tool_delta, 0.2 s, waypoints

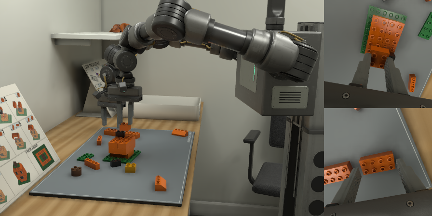R -201 403 1614, 0 100 0, -91 0 42, 61. L -121 325 1345, 1 100 0, -97 1 23, 25. Base. Camera 1242, 0 20 98, 100 -2 0

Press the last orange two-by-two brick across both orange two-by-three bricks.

R499500500500500501500 L515519502499501501476 B500500500
